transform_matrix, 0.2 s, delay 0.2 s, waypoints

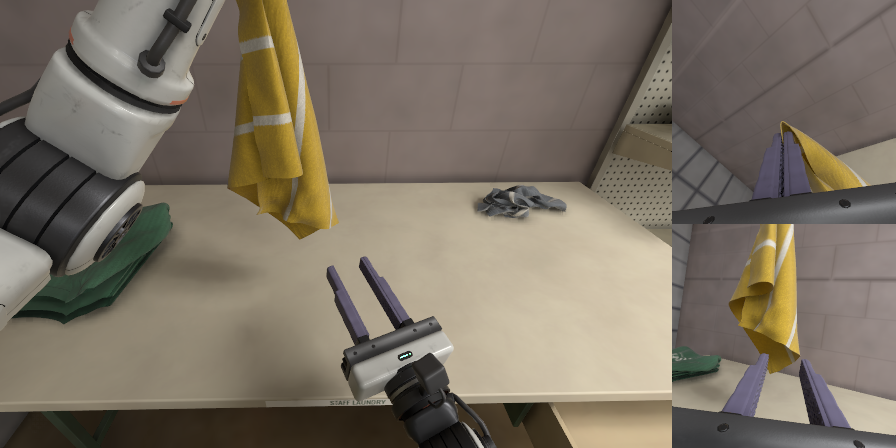R 530 -20 1008, 90 39 18, 39 -92 0, 44. L 622 97 1422, 91 39 -16, 28 -84 -47, 2. Base. Head 0 34. Camera 159 0 1345, 83 0 -56, 0 -100 0
right matrix: -0.163 0.393 0.905 0.530 -0.069 -0.919 0.387 -0.020 0.984 0.001 0.177 1.008; gripper: 0.044
left matrix: 0.321 0.279 0.905 0.622 -0.384 -0.835 0.393 0.097 0.866 -0.473 -0.161 1.422; gripper: 0.002
base: 0.000 0.000 0.000
head: 0.000 0.592

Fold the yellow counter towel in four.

right matrix: -0.152 0.386 0.910 0.530 -0.065 -0.923 0.380 -0.020 0.986 -0.001 0.165 1.008
left matrix: 0.325 0.275 0.905 0.622 -0.391 -0.832 0.393 0.096 0.861 -0.482 -0.163 1.422; gripper: 0.004
head: -0.006 0.595
